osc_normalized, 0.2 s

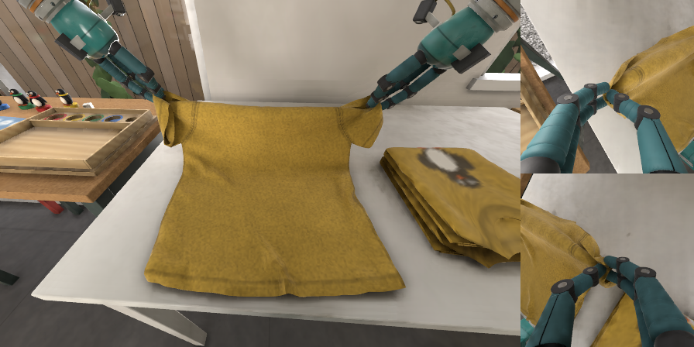R 565 -208 130, 31 42 -85, 52 -82 -22, 0, tips 0 -10 146, 12 3 147, -12 4 146. L 566 240 139, 32 -42 -85, -53 -82 21, 0, tips 0 7 146, 12 -5 147, -12 -5 147. Base. Head 3 42. Camera 192 4 263, 74 4 -67, 5 -100 0

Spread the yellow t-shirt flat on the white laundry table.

[0.097, 0.001, -0.096, -0.015, 0.003, -0.034, 1.00, 0.000, 0.000, 0.000, 0.000, 0.000, 0.000, 0.000, 0.000, 0.000, 0.099, -0.001, -0.096, 0.023, 0.006, 0.039, 1.00, 0.000, 0.000, 0.000, 0.000, 0.000, 0.000, 0.000, 0.000, 0.000, 0.000, 0.000, 0.000, 0.000, 0.000]
